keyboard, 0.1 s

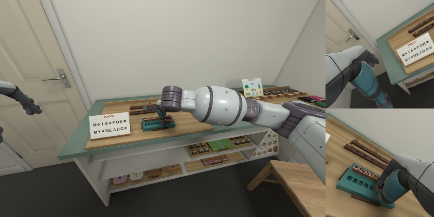R -6 383 512, -2 99 16, -11 -16 98, 6, tips 22 39 153, 25 74 155, 9 56 78. L -444 207 263, 0 100 0, 27 0 -96, 119, tips 22 14 152, 30 -130 154, 6 -130 154. Base. Head -16 31. Camera 1252, 0 52 85, 100 0 0

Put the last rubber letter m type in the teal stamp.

R> x6
